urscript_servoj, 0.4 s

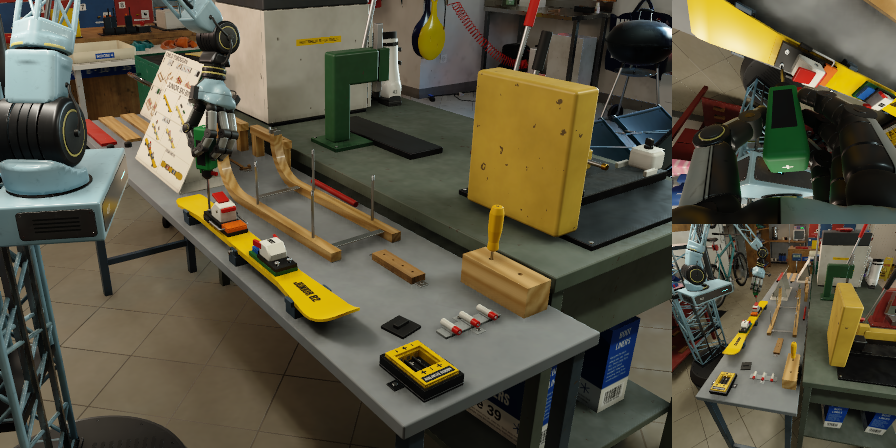R joints -77 22 -34 124 10 57 82, 353 312 230, -18 -26 -95, 71 -70 6, 37, tips 0 -29 175, 30 26 178, 0 31 178, -30 2 174. Torso joints 555. Base. Camera 432 -1310 722, 14 91 -40, 99 -16 0
servoj([-1.3508, 0.3862, -0.5942, 2.1621, 0.1772, 0.9862, 1.4246])
rq_move(194)
set_thumb([0.000, -0.029, 0.175])
set_index([0.030, 0.026, 0.178])
set_middle([0.000, 0.031, 0.178])
set_ring([-0.030, 0.002, 0.174])
set_torso([0.555])
set_base([0.000, 0.000, 0.0000])

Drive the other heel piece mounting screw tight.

servoj([-1.3477, 0.3952, -0.5897, 2.1709, 0.1833, 0.9613, 1.4213])
rq_move(219)
set_thumb([0.000, -0.008, 0.166])
set_index([0.030, 0.012, 0.174])
set_middle([0.000, 0.017, 0.174])
set_ring([-0.030, -0.001, 0.173])
